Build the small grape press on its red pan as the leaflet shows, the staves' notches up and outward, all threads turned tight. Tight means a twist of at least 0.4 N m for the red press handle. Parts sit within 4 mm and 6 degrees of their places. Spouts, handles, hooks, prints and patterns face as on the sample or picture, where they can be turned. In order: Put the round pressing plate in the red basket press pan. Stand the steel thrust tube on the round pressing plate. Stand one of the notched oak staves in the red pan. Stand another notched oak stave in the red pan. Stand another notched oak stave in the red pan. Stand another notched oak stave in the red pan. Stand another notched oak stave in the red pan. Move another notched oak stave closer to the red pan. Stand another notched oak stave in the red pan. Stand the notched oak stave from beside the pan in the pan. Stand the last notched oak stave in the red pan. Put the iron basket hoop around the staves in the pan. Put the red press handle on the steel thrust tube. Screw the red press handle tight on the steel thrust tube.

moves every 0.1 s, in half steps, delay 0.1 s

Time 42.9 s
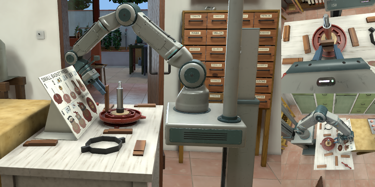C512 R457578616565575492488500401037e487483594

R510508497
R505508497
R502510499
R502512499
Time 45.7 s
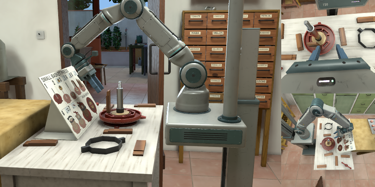C512 R455572598559580495492500400054e492476586

R553562433500496496500
R548570438500496491500
R543574441499496489500
R532574446500496487500
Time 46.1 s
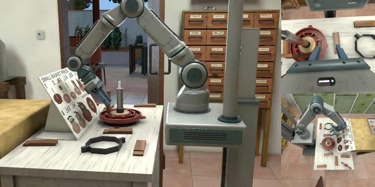C512 R466585584563578497494500400054e492475580

R523568449499496485500
R512554459500498487500
R506536474500500491500
R502518487
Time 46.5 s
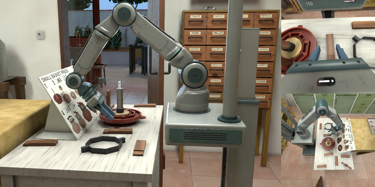C512 R470597574570571498497500400054e484484576

hold
hold
hold
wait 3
R507514501
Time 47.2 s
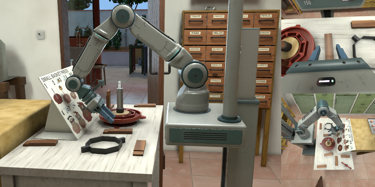C512 R470599573571571498496500400054e482486575

R515528499
R521540498
R520542498500502500500
R513538500
